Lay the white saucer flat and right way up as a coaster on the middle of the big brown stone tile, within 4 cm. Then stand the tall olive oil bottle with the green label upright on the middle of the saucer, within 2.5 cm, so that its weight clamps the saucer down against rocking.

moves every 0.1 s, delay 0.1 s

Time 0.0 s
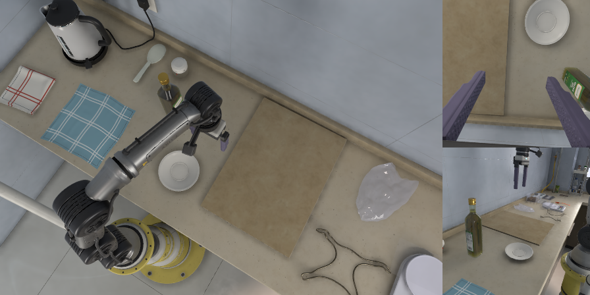C574 R489703315500600500415500552080e436640265

hold
R499504499501499502500
R499511498502499505497
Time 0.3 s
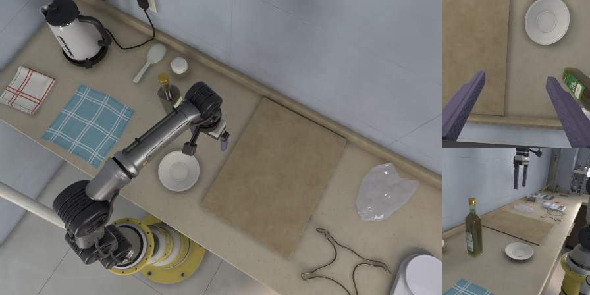C574 R488703315500600500415500552080e436640265

R498521497503498509500
R497531496505496514489
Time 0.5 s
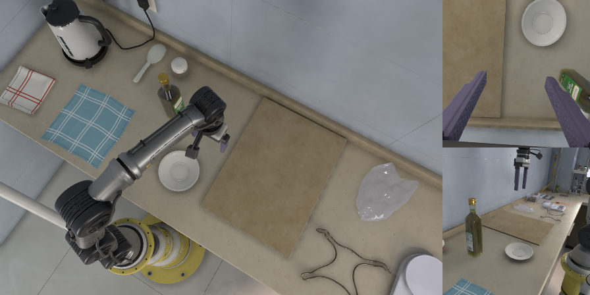C574 R488706315495600502414494551077e437640264

R496541494508494519500
R496548493509493522484
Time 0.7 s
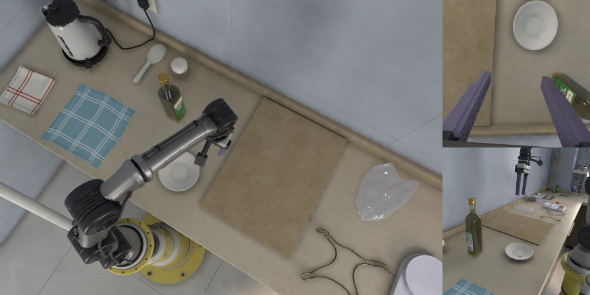C574 R487717313478597508414477546066e443642266

R496551493509493524500
R496552493509493525482
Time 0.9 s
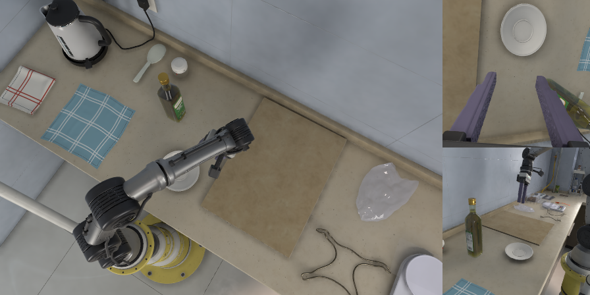C574 R486729312460591513418458539050e453647268

R496552493510493524500
R496551493510493524487
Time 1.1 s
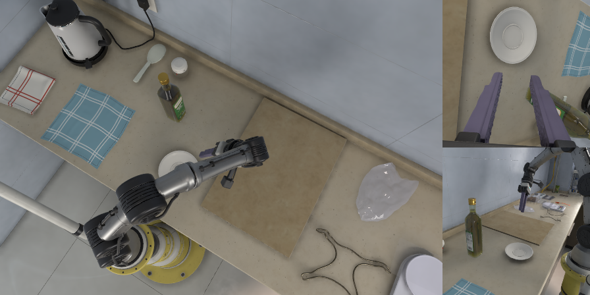C574 R485740310442580517426440530033e465654271

R495550494509493524500
R493550495509493523496
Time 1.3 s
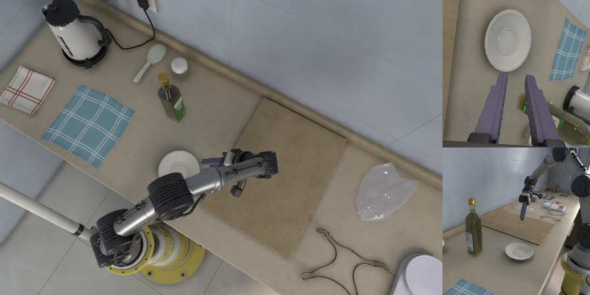C574 R485749309431570518434428524023e471659272

R492547496508494520500
R492542497506495515500
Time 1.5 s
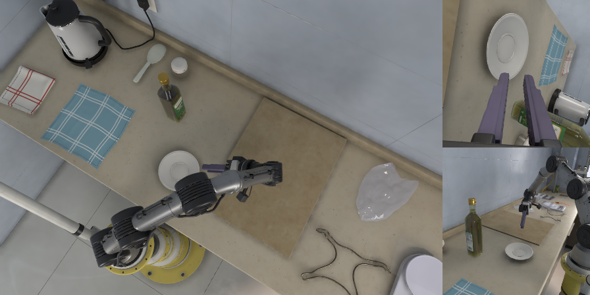C574 R483760308419555519447417515019e482672275

R494533498504497510500
R495523499502499506500
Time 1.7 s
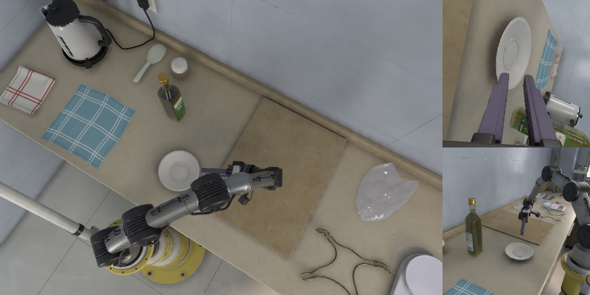C574 R481770307412544518457410509019e492687278

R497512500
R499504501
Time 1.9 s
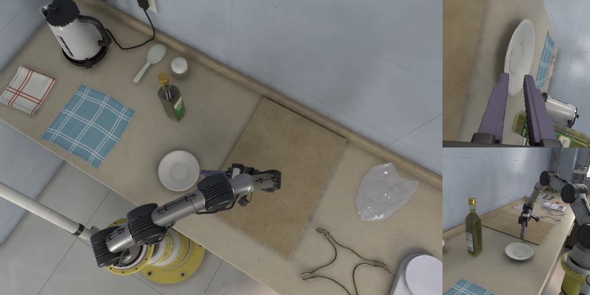C574 R480773307411542518459409508019e493690278

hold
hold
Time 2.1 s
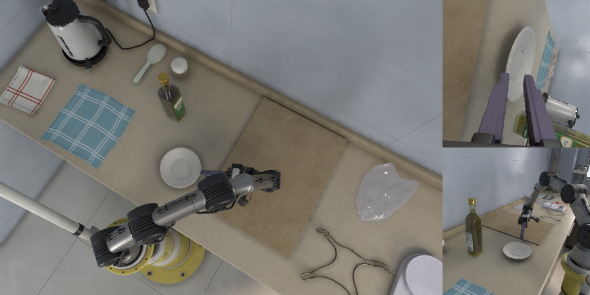C574 R480773307411542518459409508019e493690279

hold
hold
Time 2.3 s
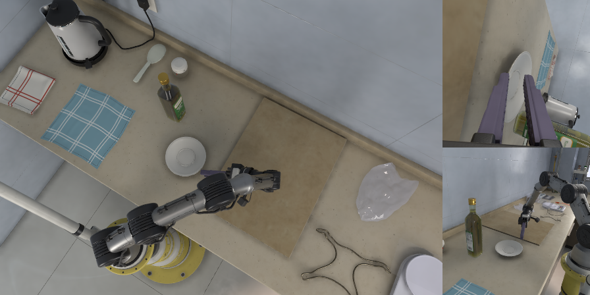C574 R480773308411542518459409509019e493690279

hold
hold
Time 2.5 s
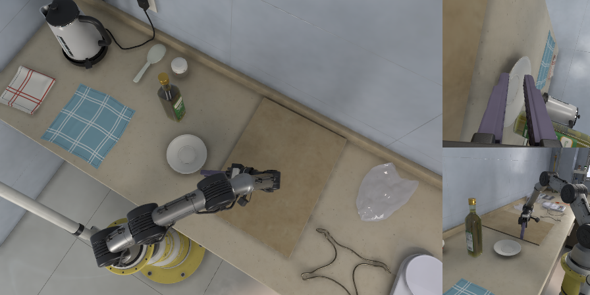C574 R480773308411542518458409509019e493690279

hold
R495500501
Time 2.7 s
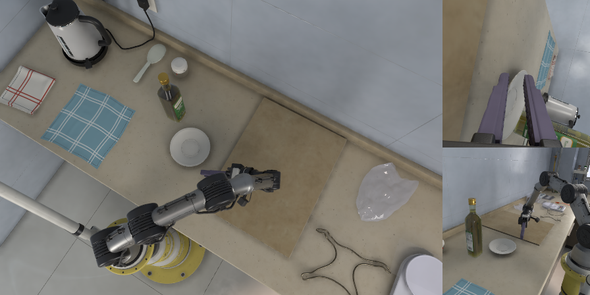C574 R480773308411542518458409509019e493690279

R488500502
R479500504
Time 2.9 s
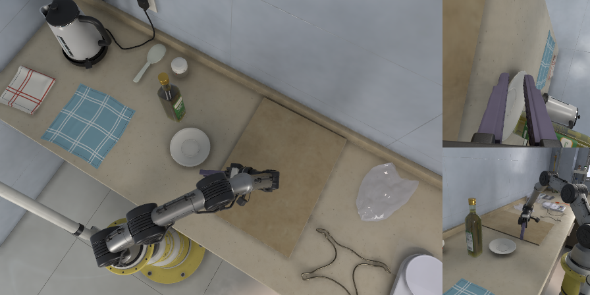C574 R477773308411542518458409509019e492689279

R472501506
R468500506
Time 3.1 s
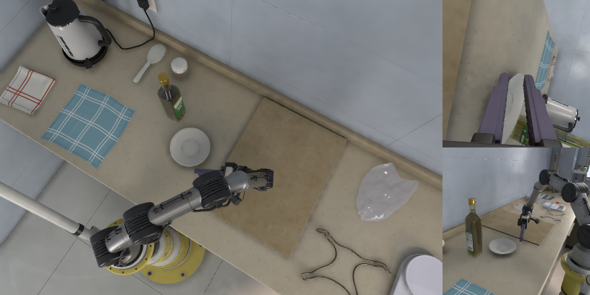C574 R473773309411542518458409509019e491688280

R466500507
R466500507
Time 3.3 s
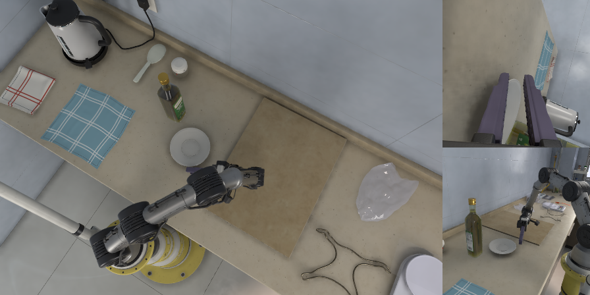C574 R464773311411542518458409509019e486684282

R469500506
R477500504
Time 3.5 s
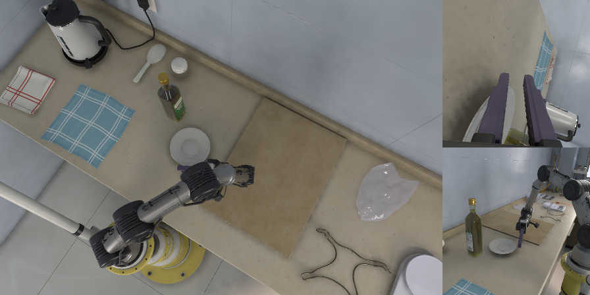C574 R456773312411543518458409509019e483682284

R486500503
R493500501
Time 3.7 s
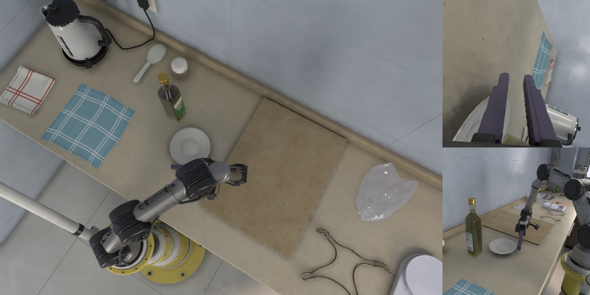C574 R453773313411542518458409509019e481681285

R498499500
hold
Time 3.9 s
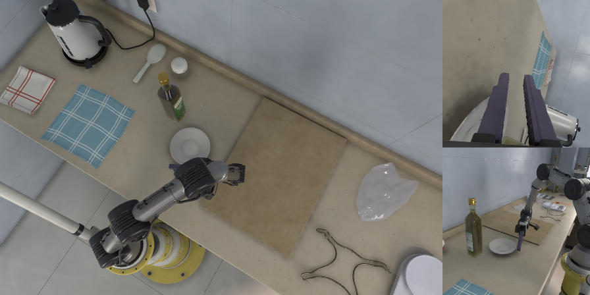C574 R452773313411542518458409509019e481681285

hold
R506500501500503500500
R513500502500508500500
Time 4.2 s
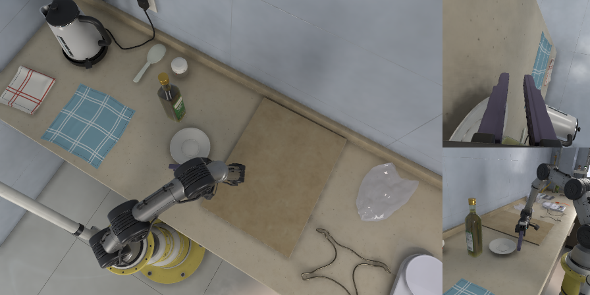C574 R453773313411542519458409509019e481681285

R521500503500515500500
R529500505500521500500
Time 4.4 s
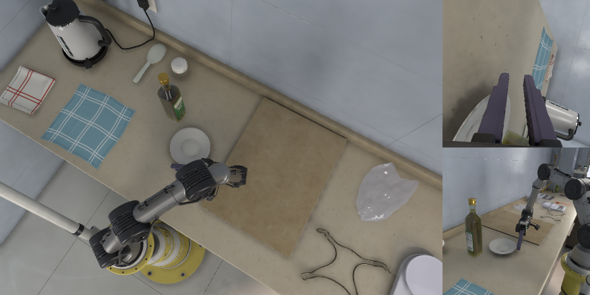C574 R456773314413542526459409512019e483681281

R534500505500524500500
R536500504500525500500
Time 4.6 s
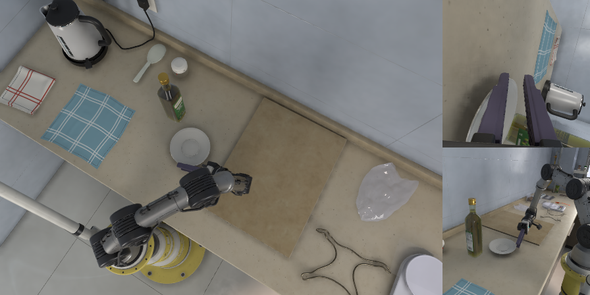C574 R464773315419542541462409519019e486681275

R536501504500525500500
R533501504500523500500
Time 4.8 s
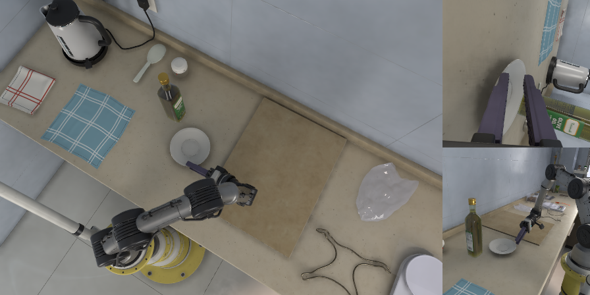C574 R470773315426542552465409524019e487681272

R525500503500517500500
R516499502500511500500
